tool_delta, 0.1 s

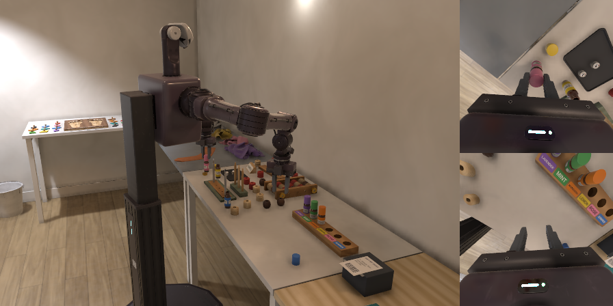R 205 619 1477, 0 100 0, 90 0 -44, 40. L -140 713 2208, 0 100 0, 90 0 -43, 28. Base. Camera 809, 0 30 95, 100 0 0

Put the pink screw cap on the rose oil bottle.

R501500500500500500500 L499499506500499560472 B500500500
